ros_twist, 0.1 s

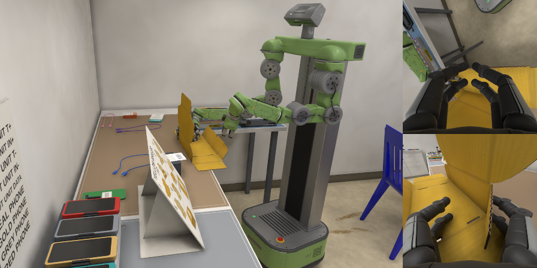R 567 -281 829, 67 70 -25, 72 -69 1, 73, tips 18 -44 147, 18 45 147, -18 43 146, -18 -43 147. L 453 -41 913, -15 -57 -81, 54 64 -55, 6, tips 19 11 147, 18 -11 147, -18 -11 147, -18 11 147. Base. Camera 1273 1190 1464, -45 -82 -35, -88 47 3

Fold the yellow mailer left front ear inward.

right_twist: {linear: {x: 0.000, y: 0.000, z: 0.000}, angular: {x: 0.00, y: 0.00, z: 0.00}}
right_gripper: {position: 0.058}
right_thumb: {thumb_x: 0.000, thumb_y: 0.000, thumb_z: 0.000}
right_index: {index_x: 0.000, index_y: 0.000, index_z: 0.000}
right_middle: {middle_x: 0.000, middle_y: 0.000, middle_z: 0.000}
right_ring: {ring_x: 0.000, ring_y: 0.000, ring_z: 0.000}
left_twist: {linear: {x: -0.009, y: 0.059, z: 0.005}, angular: {x: -0.28, y: 0.30, z: 0.55}}
left_gripper: {position: 0.006}
left_thumb: {thumb_x: 0.000, thumb_y: 0.000, thumb_z: 0.000}
left_index: {index_x: 0.000, index_y: 0.000, index_z: 0.000}
left_middle: {middle_x: 0.000, middle_y: 0.000, middle_z: 0.000}
left_ring: {ring_x: 0.000, ring_y: 0.000, ring_z: 0.000}
cmd_vel: {linear: {x: 0.000, y: 0.000}, angular: {z: 0.00}}
